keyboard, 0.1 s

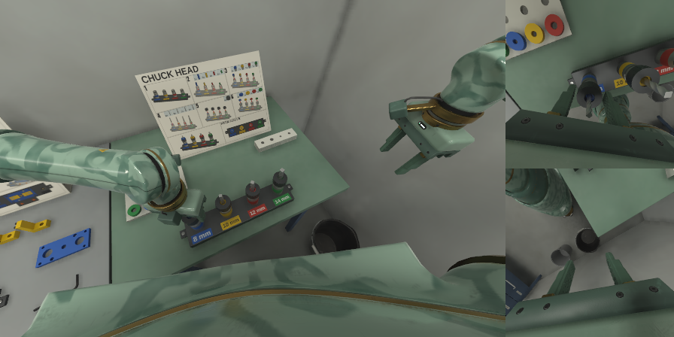R 342 327 243, 0 100 0, -11 0 99, 58. L -162 435 137, 0 100 0, 99 0 -11, 51. Base. Camera 542, 0 84 55, 100 0 0

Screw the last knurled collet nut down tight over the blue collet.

L> f1 q1
